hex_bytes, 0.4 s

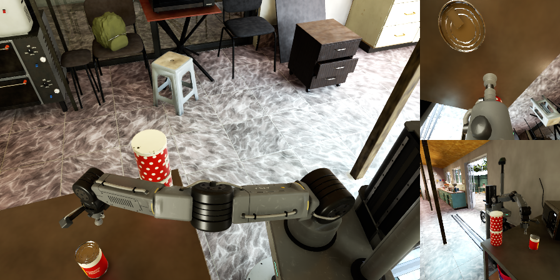R -357 849 491, -16 99 0, -86 -14 48, 40. Base. Camera 998, 0 70 71, 100 0 0

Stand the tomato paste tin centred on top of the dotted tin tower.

8827E280E800800800000800800800
